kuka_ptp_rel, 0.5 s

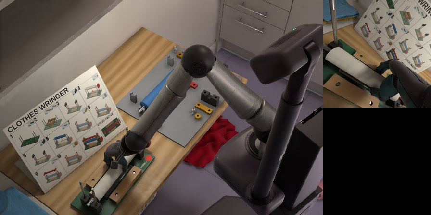R joints -37 47 22 102 -81 30 102, 390 401 60, -14 -4 -99, 94 32 -14, 38, tips 15 21 124, 24 74 125, 6 74 125, -10 43 56, -22 42 51. Torso joints 710. Base. Camera -411 837 1534, 49 -39 -78, -62 -78 0

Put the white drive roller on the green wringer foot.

PTP_REL {A1 -0.29, A2 0.46, A3 -0.27, A4 -0.20, A5 -0.01, A6 0.15, A7 0.53}
GRIP(23.0)
